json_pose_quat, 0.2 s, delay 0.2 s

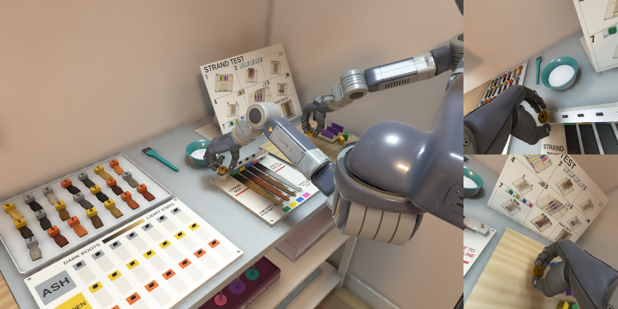R 508 -310 89, 0 0 -100, 98 -22 0, 18, tips 15 29 124, 24 63 125, 6 61 125, -10 42 56, -22 42 51. L 583 26 62, 0 0 -100, -91 -41 0, 29, tips 15 -25 124, 24 -69 125, 6 -69 125, -10 -40 66, -21 -39 60. Base. Camera -43 627 692, 58 -59 -56, -70 -72 3
{"right": {"position": [0.508, -0.310, 0.089], "rotation": [0.001, -0.781, -0.624, 0.001], "gripper": 0.018, "thumb": [0.015, 0.029, 0.124], "index": [0.024, 0.063, 0.125], "middle": [0.006, 0.061, 0.125], "ring": [-0.010, 0.042, 0.056], "little": [-0.022, 0.042, 0.051]}, "left": {"position": [0.583, 0.026, 0.062], "rotation": [0.000, 0.840, -0.543, 0.003], "gripper": 0.029, "thumb": [0.015, -0.025, 0.124], "index": [0.024, -0.069, 0.125], "middle": [0.006, -0.069, 0.125], "ring": [-0.010, -0.040, 0.066], "little": [-0.021, -0.039, 0.060]}, "base": [0.000, 0.000, 0.000]}

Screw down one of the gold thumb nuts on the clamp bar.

{"right": {"position": [0.537, -0.248, 0.088], "rotation": [0.002, -0.581, -0.814, -0.002], "gripper": 0.003, "thumb": [0.017, 0.046, 0.119], "index": [0.023, 0.054, 0.123], "middle": [0.006, 0.055, 0.122], "ring": [-0.011, 0.043, 0.055]}, "left": {"gripper": 0.030, "ring": [-0.010, -0.040, 0.067]}}
